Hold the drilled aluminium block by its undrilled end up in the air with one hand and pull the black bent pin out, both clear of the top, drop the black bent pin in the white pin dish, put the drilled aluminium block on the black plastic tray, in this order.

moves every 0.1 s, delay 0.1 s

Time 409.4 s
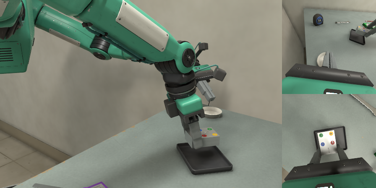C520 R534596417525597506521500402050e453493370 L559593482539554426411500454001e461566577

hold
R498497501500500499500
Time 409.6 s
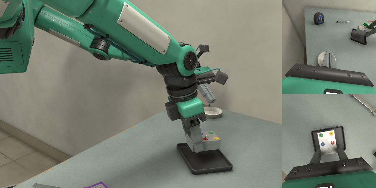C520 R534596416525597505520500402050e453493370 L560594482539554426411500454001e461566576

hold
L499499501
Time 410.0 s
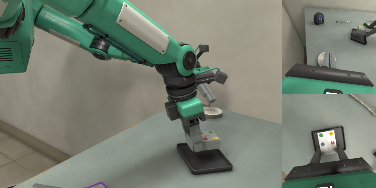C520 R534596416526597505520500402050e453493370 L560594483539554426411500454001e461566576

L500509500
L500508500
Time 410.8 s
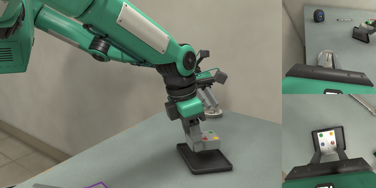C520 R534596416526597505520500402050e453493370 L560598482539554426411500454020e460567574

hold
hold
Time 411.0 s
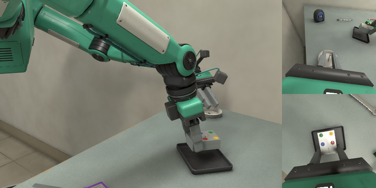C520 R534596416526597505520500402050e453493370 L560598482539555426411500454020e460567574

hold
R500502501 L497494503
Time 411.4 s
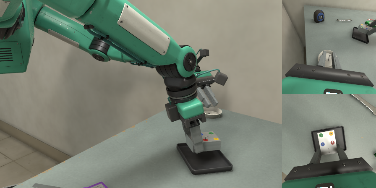C520 R534598416526597505520500402050e454493370 L560597483539555426411500454020e460567575

R500514501 L492472513500500499540
R499511501 L489466518
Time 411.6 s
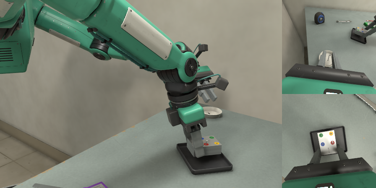C520 R535601416526597505520500402050e456494371 L559592485539554426412500453021e460567578

R499507500 L487464521e499495525
R499504500 L487467522
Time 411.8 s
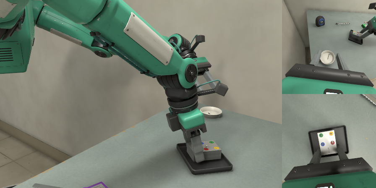C520 R535604416526597505520500402050e457495372 L557585490539554426412501453060e460565585

R498502500 L488472519
R498500501 L492479514
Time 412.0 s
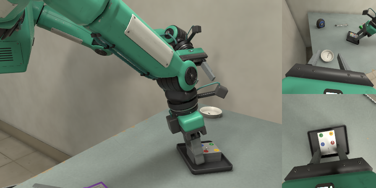C520 R535605416526597505520500402050e458495373 L554578494539554426412501453060e460565591

L495487508
R499500500 L497494504
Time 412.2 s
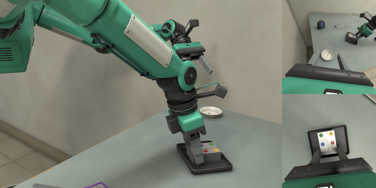C520 R535605416526596505520500402050e458495372 L553574497539554426412500453060e460563595

hold
hold
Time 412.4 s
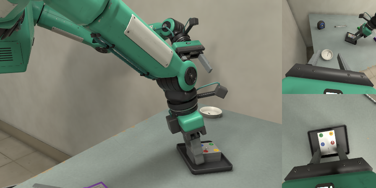C520 R535605416526597505520500402050e458495373 L552573497539554426411500453060e460563596

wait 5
R499501500500500500512
hold
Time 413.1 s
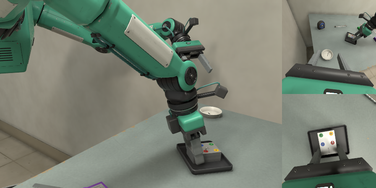C520 R535605416525597505520500402050e459495373 L552574497539554426411500454060e460563595

hold
hold
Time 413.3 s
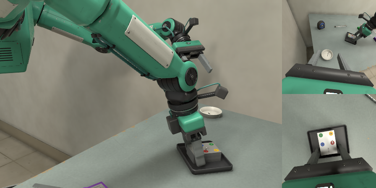C520 R535605416525597505520500402062e459495373 L552574497539554426411500454060e460563595

R499497500
R498492500
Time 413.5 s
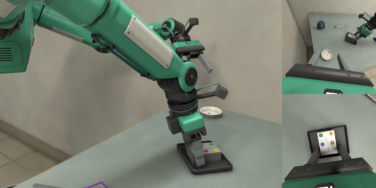C520 R535605416525597506520500402062e459495373 L552574497539554426411500454060e460563595

R497484500
R496475500
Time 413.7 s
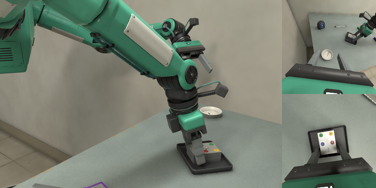C520 R535603416525597505520500402062e458495372 L553574497539554426411500454060e460563595

R494467500499501500518
R492461500
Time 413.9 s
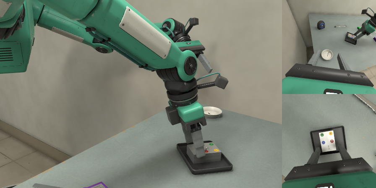C520 R534597416526597505520500402062e455494371 L553574497539554426411500454060e460563596

R492460499500500500500 L499499501
R492463499
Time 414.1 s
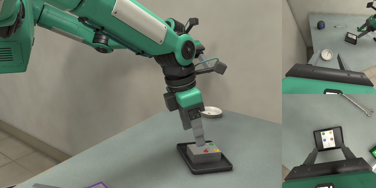C520 R532587416526596505520500402080e448491368 L553574497539554426411500454060e460563596

R493470499
R495480500
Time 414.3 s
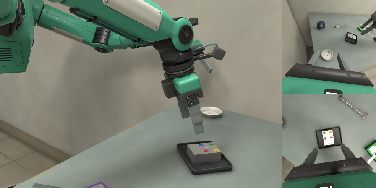C520 R531581416526596505520500402080e446490367 L553574497539554426411500454060e460563596

R496489500
hold
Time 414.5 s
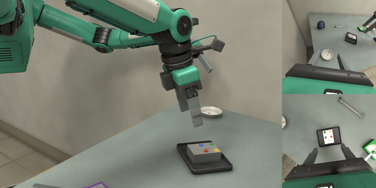C520 R531578415526597505520500402080e444489367 L553574497539554426411500454060e460563595

hold
hold
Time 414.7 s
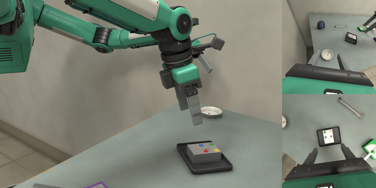C520 R530577415526597505520500402080e443488367 L553574497539554426411500454060e460563595

hold
hold
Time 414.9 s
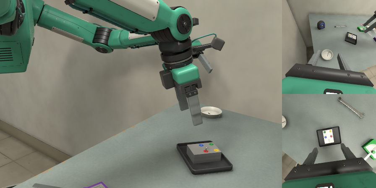C520 R530577415525597505520500402080e443488367 L553574497539554426411500454060e460563595

hold
hold
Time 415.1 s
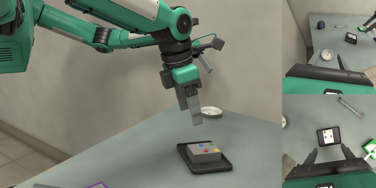C520 R530577415525597505520500402080e443488367 L553574497539554426411500454060e460563595

hold
hold
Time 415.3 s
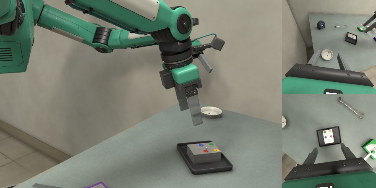C520 R530577415525597505520500402080e443488367 L553574497539554426411500454060e460563595

done
